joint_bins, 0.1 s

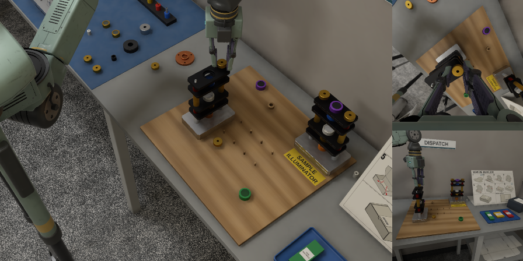R joints -31 113 74 98 64 101 -122, 656 -184 1024, 0 0 -100, 76 -65 -1, 24. Torso joints 618. Base. Camera 35 -824 1909, 38 46 -80, 76 -65 -1

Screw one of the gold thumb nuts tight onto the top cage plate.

130 124 125 128 132 132 165 0 128 128 128 128
